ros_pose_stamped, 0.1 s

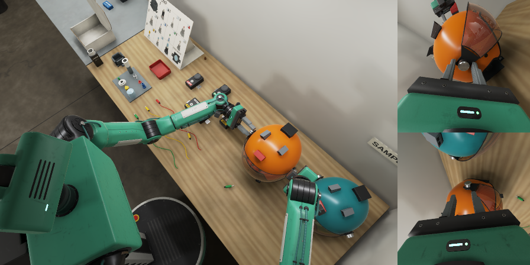R 722 -172 254, 41 34 -85, -85 -19 -49, 38. L 699 113 158, 20 -98 0, -42 -8 -90, 39. Base. Camera 367 -309 1205, 11 45 -89, 89 -44 -12
right_pose: {position: {x: 0.7215, y: -0.1715, z: 0.2545}, orientation: {x: -0.768, y: 0.577, z: -0.067, w: 0.269}}
right_gripper: {position: 0.0378}
left_pose: {position: {x: 0.6988, y: 0.1126, z: 0.1583}, orientation: {x: 0.223, y: -0.672, z: 0.702, w: 0.085}}
left_gripper: {position: 0.0393}
base: {forward: 0.0000, left: 0.0000, turn_left: 0.000}

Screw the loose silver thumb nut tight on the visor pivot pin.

right_pose: {position: {x: 0.7214, y: -0.1714, z: 0.2546}, orientation: {x: -0.768, y: 0.577, z: -0.067, w: 0.269}}
left_pose: {position: {x: 0.6982, y: 0.1142, z: 0.1582}, orientation: {x: 0.329, y: -0.625, z: 0.679, w: 0.198}}
base: {forward: 0.0000, left: -0.0001, turn_left: 0.000}
